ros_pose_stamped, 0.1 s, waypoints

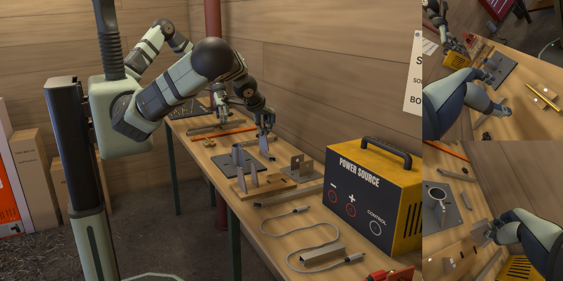R 479 -156 177, 1 0 -100, 91 42 1, 1, tips 14 37 104, 18 52 105, 4 49 103, -8 34 56. L 464 197 126, 0 0 -100, 7 100 0, 66, tips 13 0 105, 20 -79 105, 5 -79 106, -8 -34 55. Base. Camera -7 -1084 572, 29 88 -37, 94 -33 -6
right_pose: {position: {x: 0.4789, y: -0.1563, z: 0.1769}, orientation: {x: 0.536, y: 0.844, z: 0.003, w: 0.003}}
right_gripper: {position: 0.0007}
right_thumb: {thumb_x: 0.0143, thumb_y: 0.0369, thumb_z: 0.1036}
right_index: {index_x: 0.0177, index_y: 0.0519, index_z: 0.1051}
right_middle: {middle_x: 0.0037, middle_y: 0.0486, middle_z: 0.1032}
right_ring: {ring_x: -0.0083, ring_y: 0.0335, ring_z: 0.0557}
left_pose: {position: {x: 0.4638, y: 0.1971, z: 0.1262}, orientation: {x: 0.037, y: 0.999, z: -0.001, w: 0.002}}
left_gripper: {position: 0.0662}
left_thumb: {thumb_x: 0.0126, thumb_y: -0.0001, thumb_z: 0.1049}
left_index: {index_x: 0.0205, index_y: -0.0790, index_z: 0.1054}
left_middle: {middle_x: 0.0055, middle_y: -0.0787, middle_z: 0.1056}
left_ring: {ring_x: -0.0084, ring_y: -0.0337, ring_z: 0.0553}
base: {forward: 0.0000, left: 0.0000, turn_left: 0.000}

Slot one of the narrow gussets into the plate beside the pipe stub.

right_pose: {position: {x: 0.4795, y: -0.1247, z: 0.1769}, orientation: {x: 0.409, y: 0.912, z: 0.009, w: 0.003}}
right_gripper: {position: 0.0000}
right_thumb: {thumb_x: 0.0144, thumb_y: 0.0514, thumb_z: 0.0971}
right_index: {index_x: 0.0175, index_y: 0.0462, index_z: 0.1032}
right_middle: {middle_x: 0.0040, middle_y: 0.0428, middle_z: 0.1005}
right_ring: {ring_x: -0.0083, ring_y: 0.0334, ring_z: 0.0557}
left_pose: {position: {x: 0.4644, y: 0.1972, z: 0.1258}, orientation: {x: 0.036, y: 0.999, z: -0.001, w: 0.000}}
left_gripper: {position: 0.0674}
left_thumb: {thumb_x: 0.0128, thumb_y: 0.0004, thumb_z: 0.1049}
left_index: {index_x: 0.0204, index_y: -0.0793, index_z: 0.1054}
left_middle: {middle_x: 0.0054, middle_y: -0.0785, middle_z: 0.1055}
left_ring: {ring_x: -0.0084, ring_y: -0.0344, ring_z: 0.0539}
base: {forward: -0.0001, left: 0.0001, turn_left: 0.000}
